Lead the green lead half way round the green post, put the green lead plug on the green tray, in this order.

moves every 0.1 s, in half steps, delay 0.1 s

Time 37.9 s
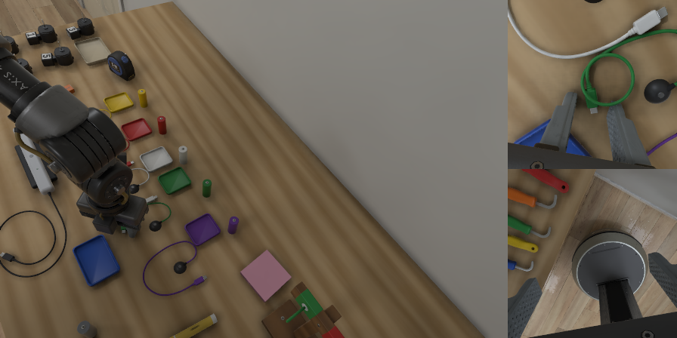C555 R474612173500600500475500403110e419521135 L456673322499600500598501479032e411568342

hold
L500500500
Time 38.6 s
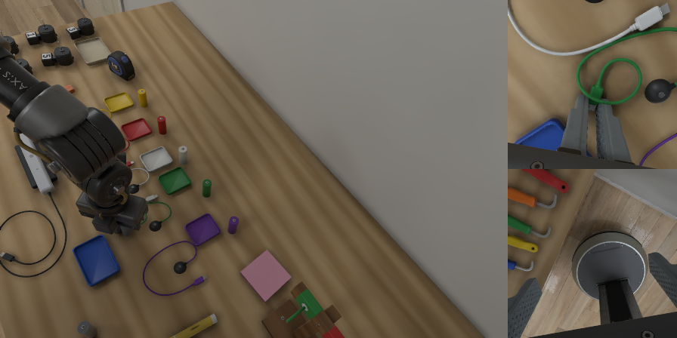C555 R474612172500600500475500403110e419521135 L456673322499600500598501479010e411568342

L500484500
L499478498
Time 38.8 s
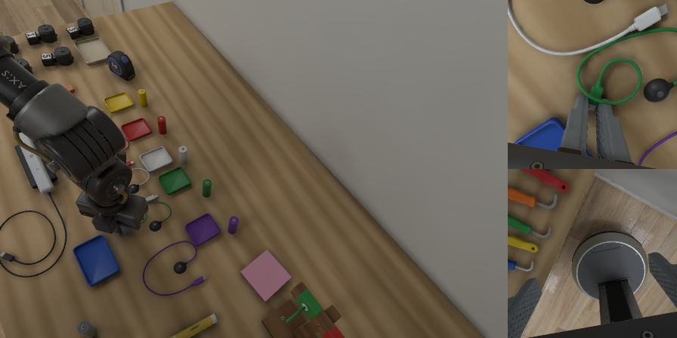C555 R474612173500600500475500403110e419521135 L456672322500600500598501479010e410568342

L499478498
L500486500
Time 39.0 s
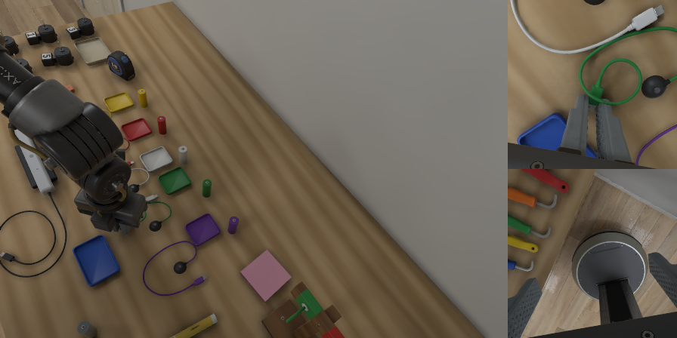C555 R474612173500600500475500403110e419521135 L456669322499600500598501479010e410566342

hold
hold
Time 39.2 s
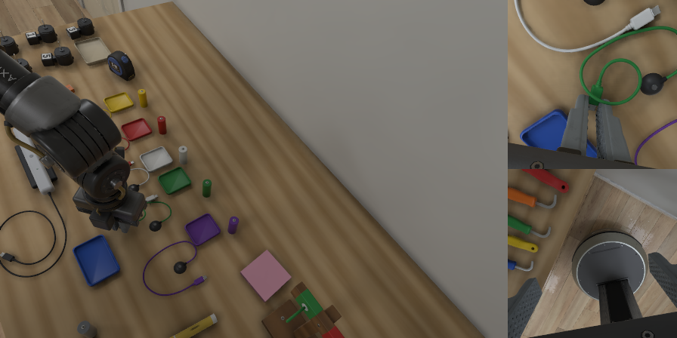C555 R474612172500600500475500403110e419521135 L456668322500600500598501479010e409565342

hold
L515490483499516498500
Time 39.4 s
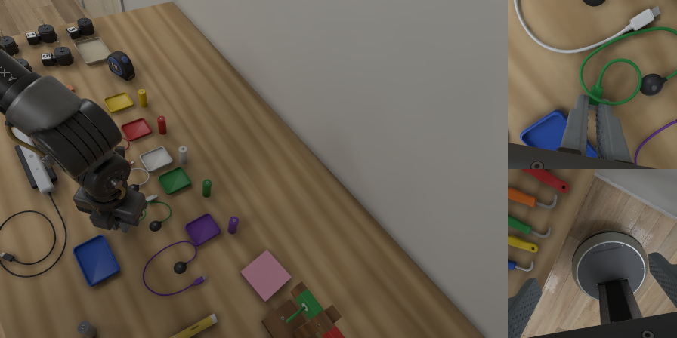C555 R474612173500600500475500403110e419521135 L456668322499600500598501479010e409565342

L532480466499532498500
L546472454500548500500
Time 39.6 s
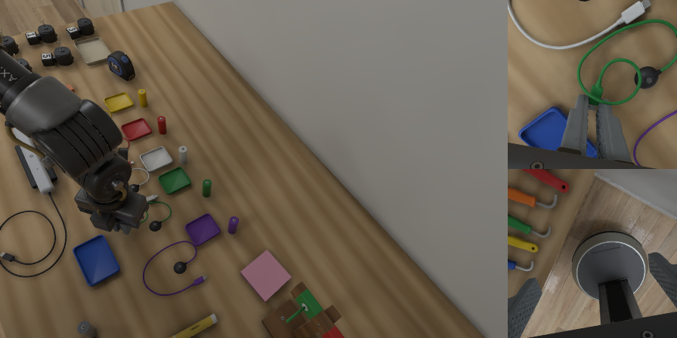C555 R474612173500600500475500403110e419521135 L458667320500600500596500472010e410565342

L556468452500558500500e554518494
L563470464500566500500e557498486
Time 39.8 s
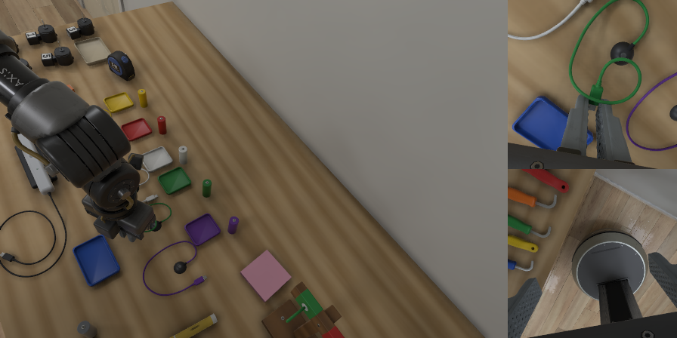C555 R474612172500600500475500403110e419521135 L463664315500600500589500454010e413568342

L565474479500572500500e558472473
L563480497498576501500e551466471
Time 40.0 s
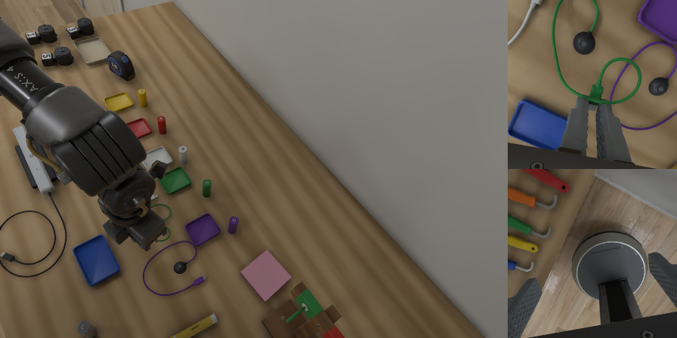C555 R474612173500600500475500403110e419521135 L470661312500600500575500434010e420568340

L561482512499580498500
L553488526499578498500
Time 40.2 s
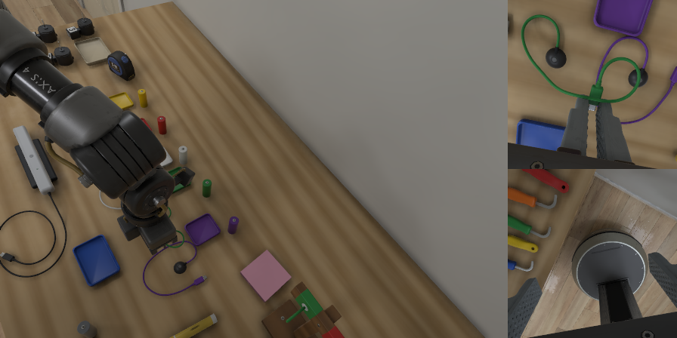C555 R474612172500600500475500403110e419521135 L476659312499600500554500416010e426564337

L547490533499578498500
L542492535499580498500
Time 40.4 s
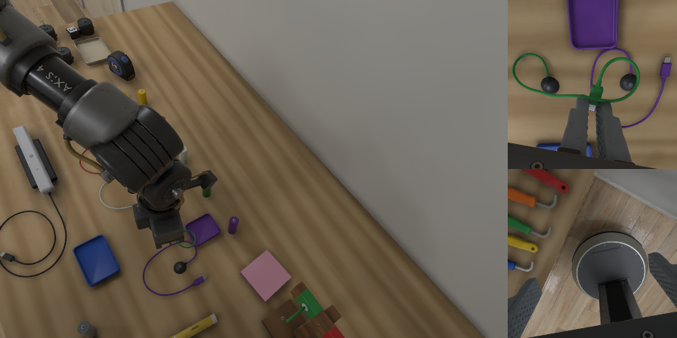C555 R474612172500600500475500403110e419521135 L482658316499600500528500404010e429562335

L534492536500580500500
L530492538502580499500
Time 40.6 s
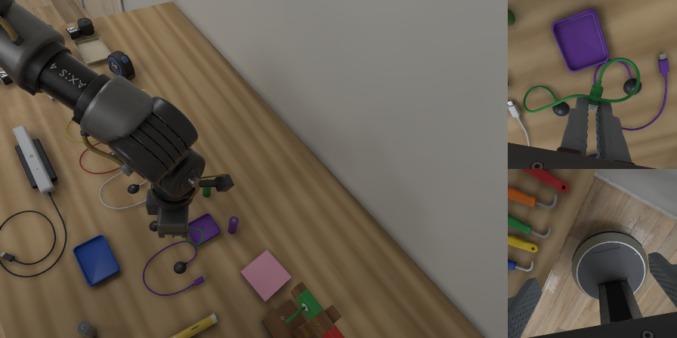C555 R474612173500600500475500403110e419521135 L485657318500600499507499400010e431560333

L529492540501580497500
L530494542499580498500
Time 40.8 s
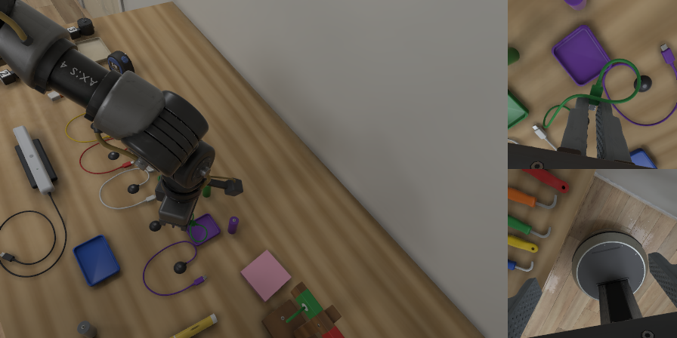C555 R474612172500600500475500403110e419521135 L489656323500600500471500404010e434558331

L532498543500582500500
L538504547500582500500
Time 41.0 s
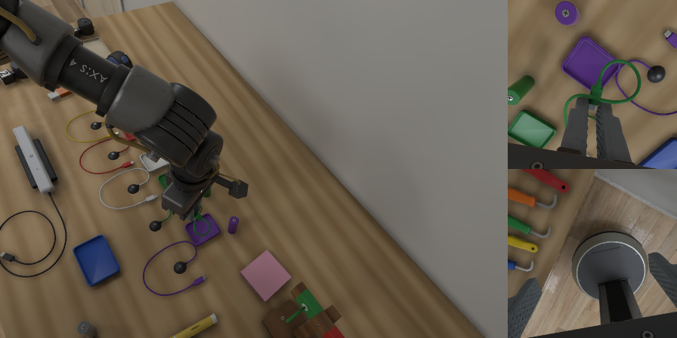C555 R474612173500600500475500403110e419521135 L492656328500600499445499416010e436557329

L546508551499580498500
L554516554499570498500
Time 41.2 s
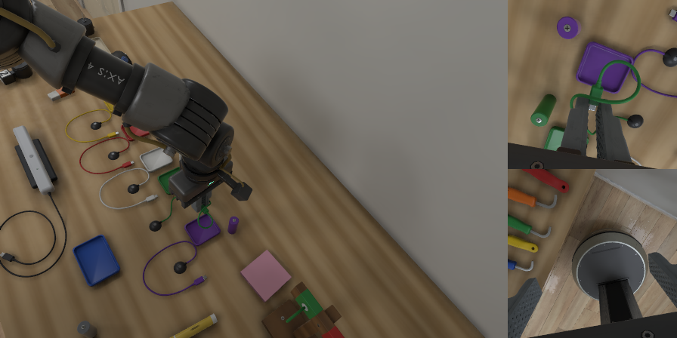C555 R474612172500600500475500403110e419521135 L496656333499600499423499436010e440556327

L560522558501556497500
L554528560
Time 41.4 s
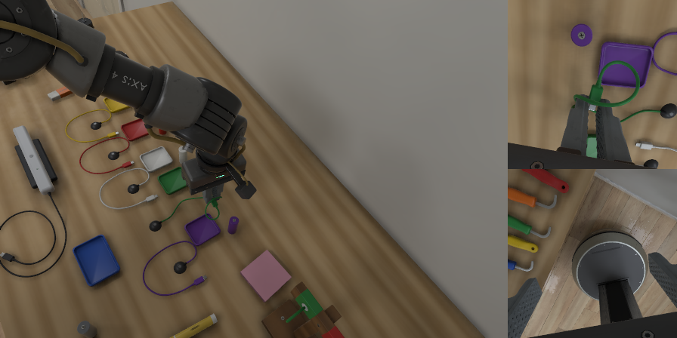C555 R474612172500600500475500403110e419521135 L500658337500600499412499452010e445557323

L548528563502500499500
L531526561502466499500
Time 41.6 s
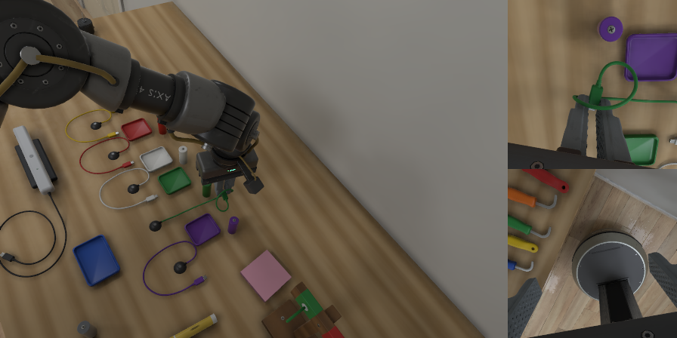C555 R474612172500600500475500403110e419521135 L507661345499600499407499462010e452561321

L522518560503442497500
L502518553501424497500
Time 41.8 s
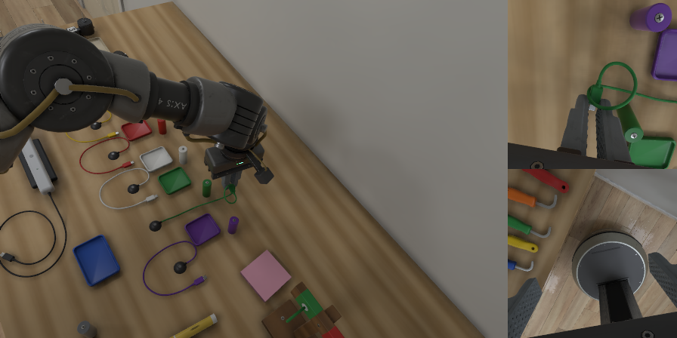C555 R474612173500600500475500403110e419521135 L510664351499600500414499449010e457567319

L491514542501418497500
L479510534500416500500
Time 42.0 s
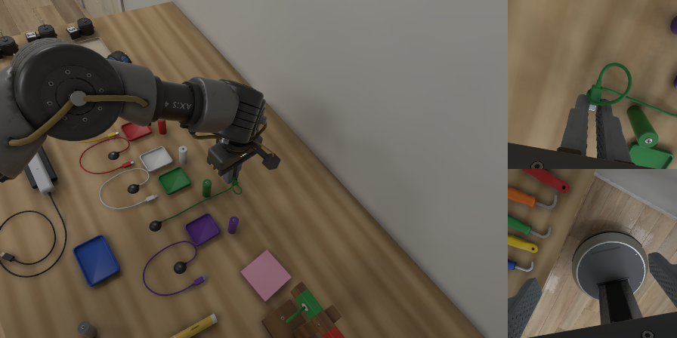C555 R474612173500600500475500403110e419521135 L510665356500600500426500433010e458572321

L474504527500420500500
L475504518500436500500
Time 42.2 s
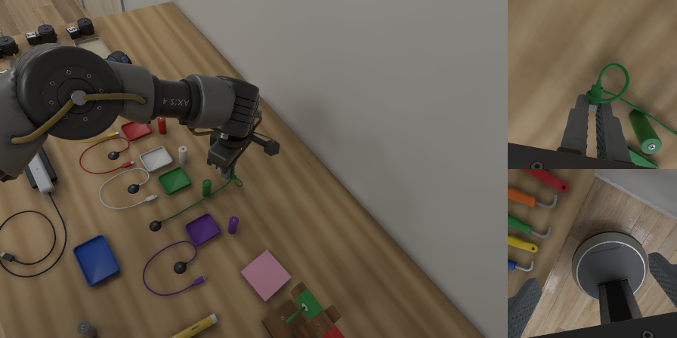C555 R474612173500600500475500403110e419521135 L508667360500600500456500410010e456575323

L480502510500456500500
L489500504501476502500
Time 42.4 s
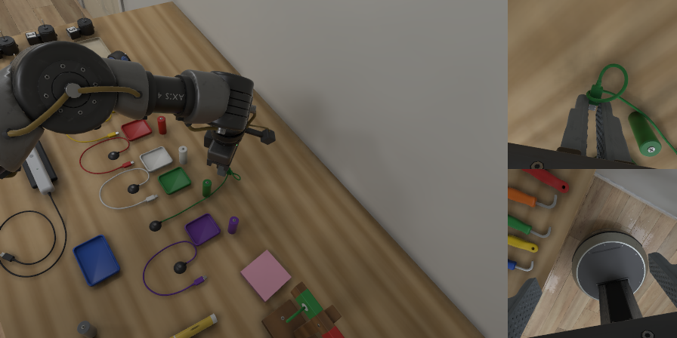C555 R474612173500600500475500403110e419521135 L505667362501600500476500403010e454576325

hold
hold
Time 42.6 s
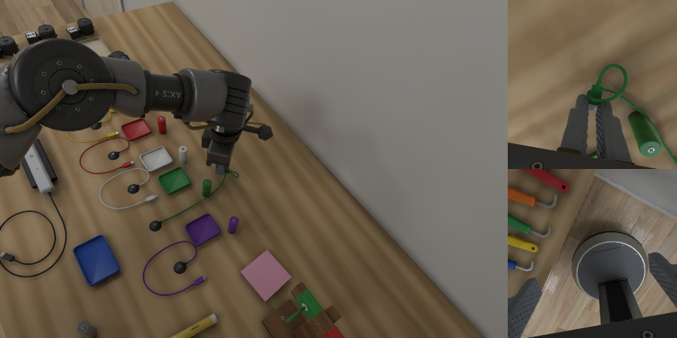C555 R474612173500600500475500403110e419521135 L504667362500600500482500402010e453576326

L499500498
hold
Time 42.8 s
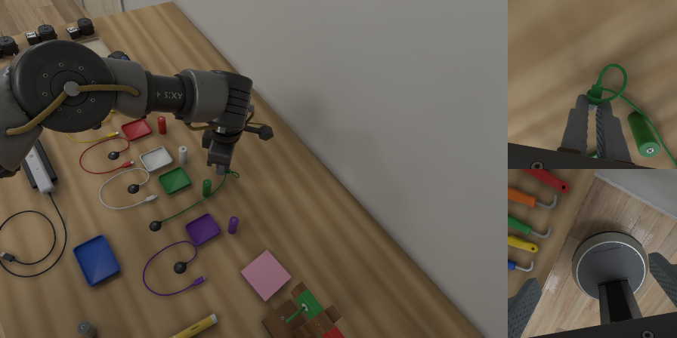C555 R474612172500600500475500403110e419521135 L505667362500600500483500401010e454576325

L494500511
L487500531
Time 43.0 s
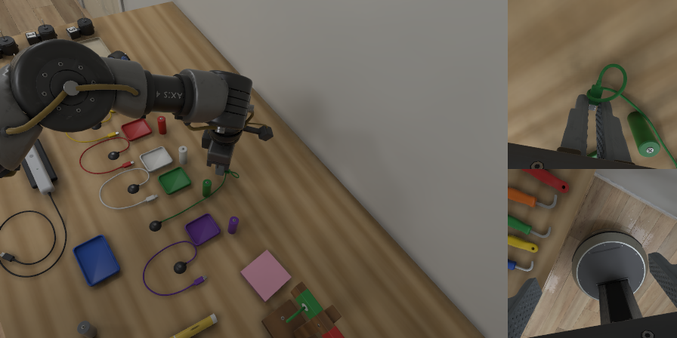C555 R474612173500600500475500403110e419521135 L504667362500600500483500402010e454576325

L467502530500490500500
L445502507502474499500e438496544
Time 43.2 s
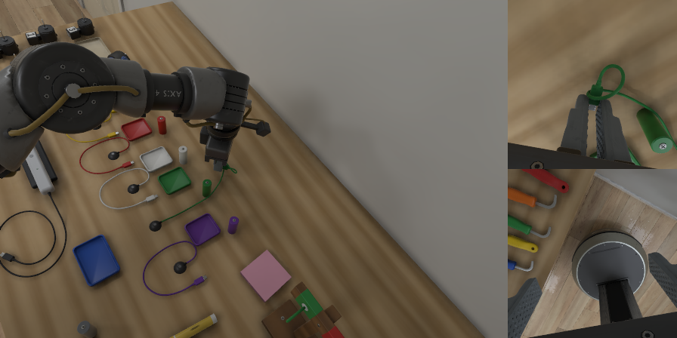C555 R474612172500600500475500403110e419521135 L502667366500600500483500401010e453577326

L432500482499464498500e413498558
L435498472500466500500e412510554
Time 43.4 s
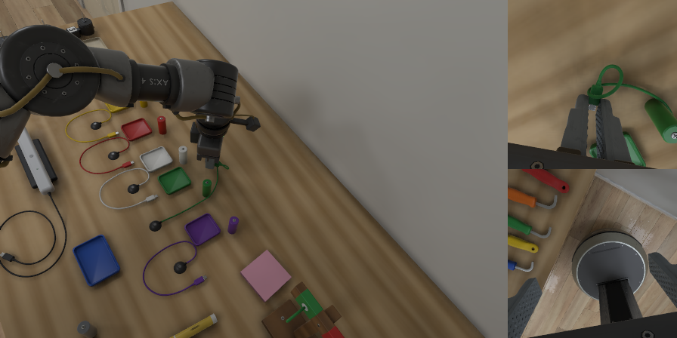C555 R474612173500600500475500403110e419521135 L498668366500600500491500400010e448576330

L444498473501472502500e428514541
L452498476499480503500e439508531
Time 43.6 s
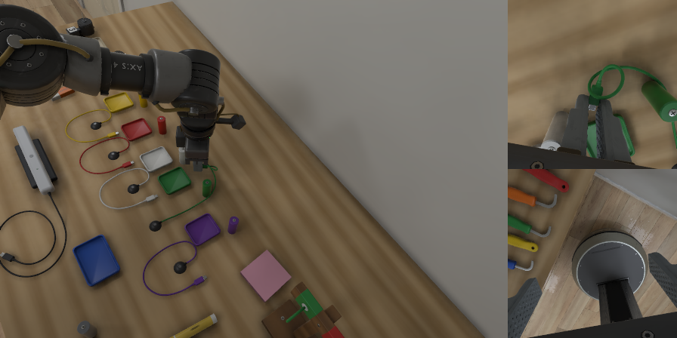C555 R474612173500600500475500403110e419521135 L490667363501600500506500400010e438577336

L454500482499488503500e451500522
L454500488e454486514
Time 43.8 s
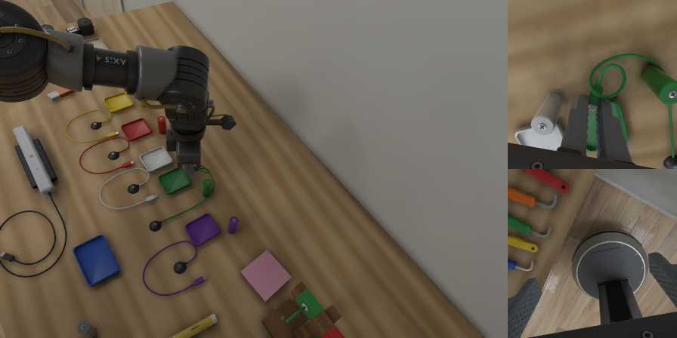C555 R474612173500600500475500403110e419521135 L486667361501600500512500401010e431579339

L451498491500508500500e454472509
L447498495500524500500
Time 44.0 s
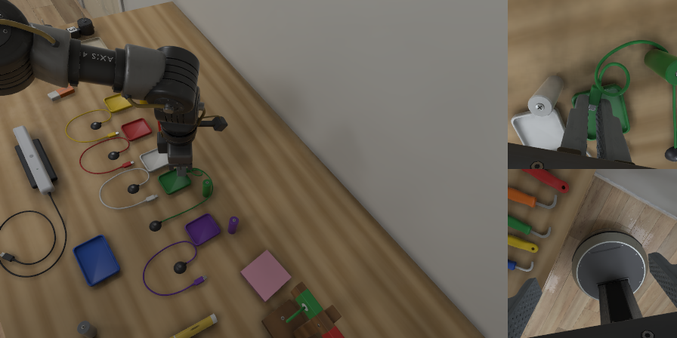C555 R474612173500600500475500403110e419521135 L481667359500600500513500401010e426578341

L447498497500542500500
R499500498 L456498498500560500500
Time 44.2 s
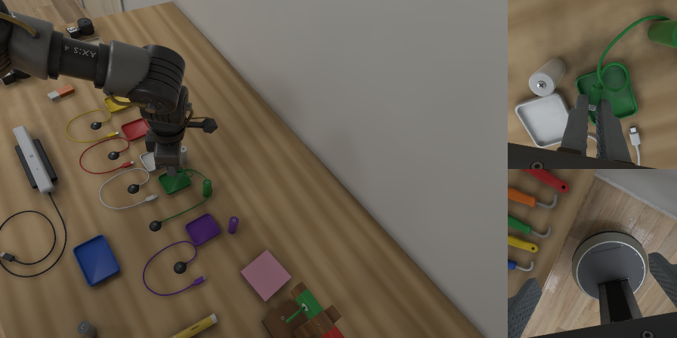C555 R474612173500600500475500403110e419521135 L476667359500600500506500400010e422574342

L469498493500574500500
L483496485500582500500
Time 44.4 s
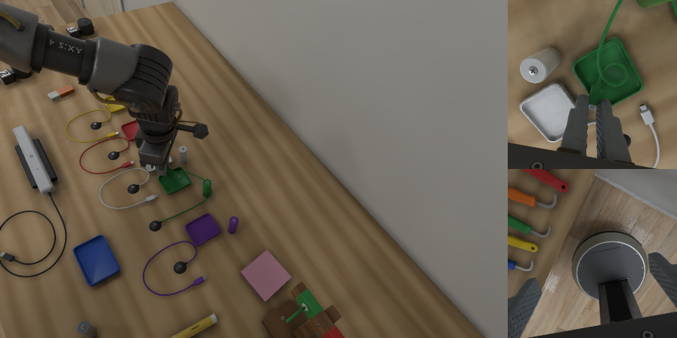C555 R474612173500600500475500403110e419521135 L472667359500600500486500401010e418570341

L496496480500582500500
R500500500 L504496477500580500500
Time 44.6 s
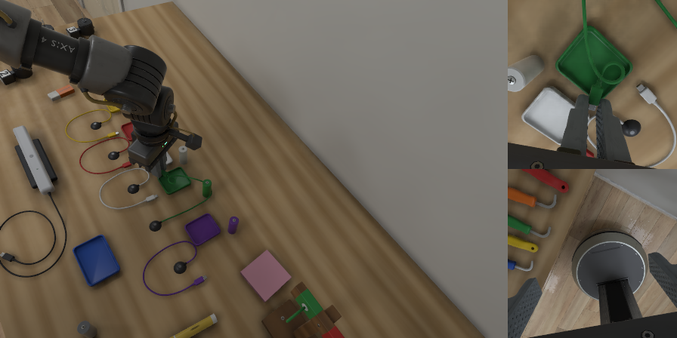C555 R474612172500600500475500403110e419521135 L470667357501600500457500410010e417566341

L513498478500578500500
L521500477500578500500
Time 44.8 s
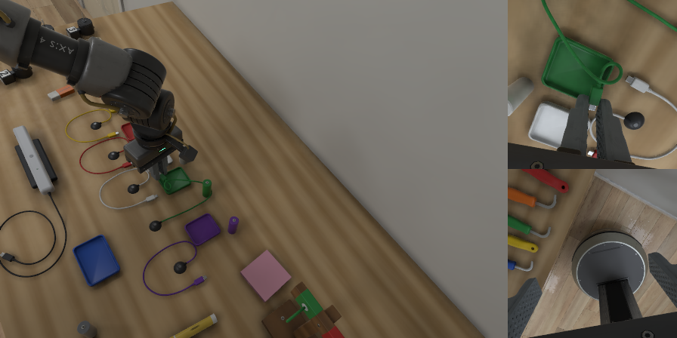C555 R474612172500600500475500403110e419521135 L470667354501600500428501431010e418564339

L527506487498552501500
L529512512498506501500
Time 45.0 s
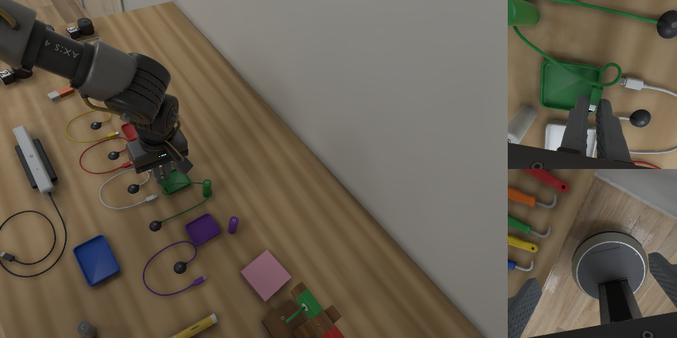C555 R474612173500600500475500403110e419521135 L472667353501600500415501448010e420563338

L524514529500474500500
L515512528500466500500
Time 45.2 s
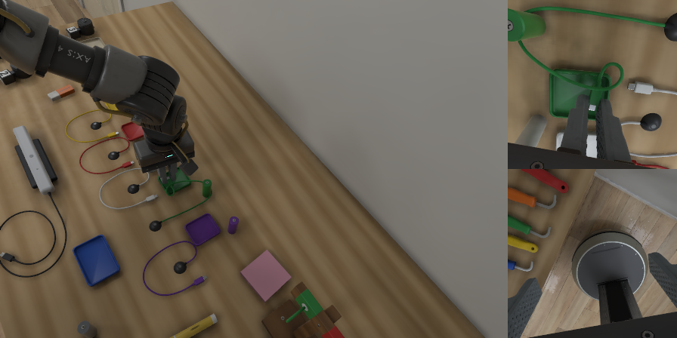C555 R474612172500600500475500403110e419521135 L476668354500600499414500450010e424565338

L507506517502474499500
L502502506
